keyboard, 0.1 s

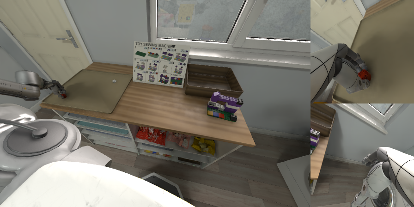R 596 286 106, 0 100 0, 63 0 78, 104, tips 9 -10 133, 25 112 135, 7 113 135, -11 113 131. L -660 508 540, 0 100 0, 39 0 -92, 24, tips 15 -28 134, 26 -67 135, 6 -69 135, -11 -46 60. Base. Head 24 48. Camera 534, 0 74 67, 100 0 0

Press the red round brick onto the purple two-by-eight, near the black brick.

L> r3 w1 x15
